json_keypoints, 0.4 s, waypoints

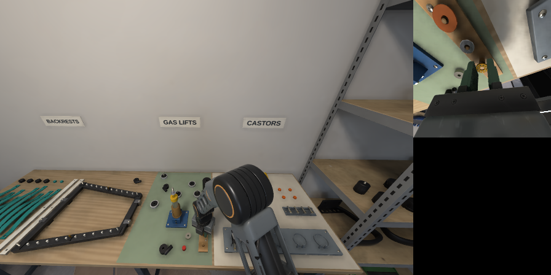R 389 190 46, 1 0 -100, -38 -92 0, 21. Base. Camera 31 168 766, 87 2 -49, 2 -100 0
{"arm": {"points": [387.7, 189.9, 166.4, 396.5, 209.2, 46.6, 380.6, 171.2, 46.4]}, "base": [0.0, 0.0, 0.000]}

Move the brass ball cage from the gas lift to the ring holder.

{"arm": {"points": [388.5, 190.0, 163.2, 393.2, 199.7, 43.2, 385.5, 181.1, 43.1]}}
